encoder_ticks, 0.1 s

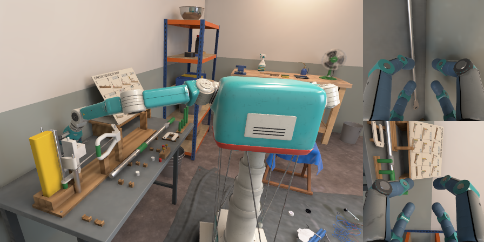R joints 82 34 -96 123 123 26 -4, 306 125 215, 3 100 -2, 71 0 70, 42, tips 0 -28 123, 28 0 123, 0 28 123, -28 0 123. L joints -58 70 32 52 101 -35 -128, -30 940 54, 14 54 -83, -55 74 38, 37, tips 0 25 123, 26 0 123, 0 -25 123, -25 0 123. Torso joints 388. Base. Camera -920 295 584, 93 7 -37, 9 -99 4
2976,2440,960,3448,3448,2339,2006,42,0,-28,123,28,0,123,0,28,123,-28,0,123,1384,2842,2409,2638,3198,1650,592,37,0,25,123,26,0,123,0,-25,123,-25,0,123,388,0,0,2048

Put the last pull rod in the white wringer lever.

2975,2440,960,3448,3447,2339,2006,42,0,-27,123,27,0,123,0,27,123,-28,0,123,1396,2841,2404,2629,3196,1648,587,25,0,17,123,17,0,123,0,-17,123,-17,0,123,388,0,0,2048
